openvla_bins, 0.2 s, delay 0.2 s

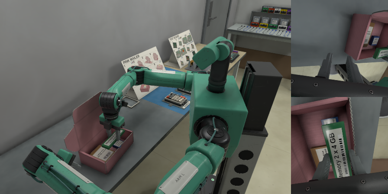R -154 192 1027, 1 85 53, 89 23 -40, 40. L -281 295 838, 26 47 85, 38 -85 35, 30. Base. Camera 812, 0 -86 -52

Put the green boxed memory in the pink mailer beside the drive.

127 128 128 128 128 128 87 128 128 128 128 128 128 70 128 128 128
